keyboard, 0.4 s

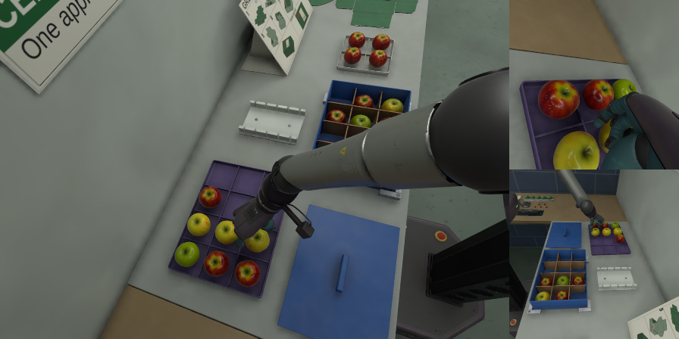R -87 698 197, -1 100 0, -90 -1 -44, 46, tips 15 5 124, 15 88 126, 6 43 74, -10 40 66, -22 39 60. Base. Camera 770, -11 87 49, 99 13 0

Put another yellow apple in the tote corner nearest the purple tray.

> f16 x6 index 0 -1 0
